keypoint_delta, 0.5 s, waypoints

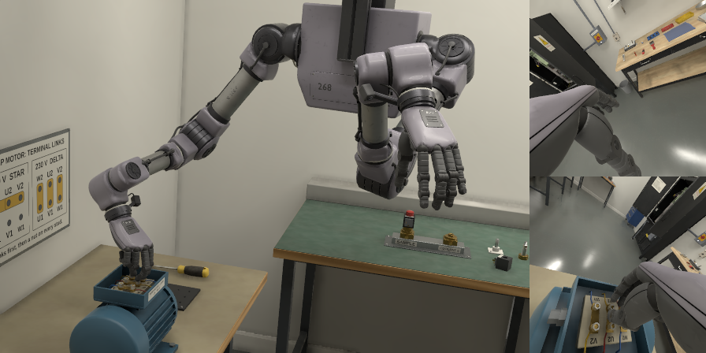R -261 658 1487, -1 100 0, 77 1 -64, 13, tips 15 33 125, 22 61 125, 5 61 125, -11 40 66, -27 37 60. L 271 284 1053, 0 100 0, -24 0 97, 96, tips 15 12 123, 26 -105 124, 5 -106 125, -16 -106 122, -40 -102 103. Base. Camera 883, 2 26 97, 100 -7 0

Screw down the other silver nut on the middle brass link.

R500505498490500482515499518t500500500i500500500m500500500r500500500l500500500 L500500500500500500500500500 B500500500
